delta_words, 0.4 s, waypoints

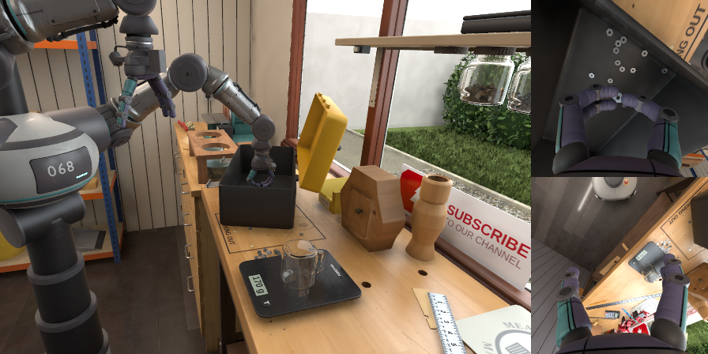R -183 104 511, 0 100 0, 46 0 89, 83, tips 0 -50 96, 8 49 97, -8 49 97. L -2 362 833, 0 100 -1, -92 0 -39, 3, tips 0 7 85, 8 -6 85, -8 -7 84. Camera 462, 1 37 93, 100 -3 0

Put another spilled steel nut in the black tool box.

R right 0 L up 1 open 9t500504498i500495500m500495500
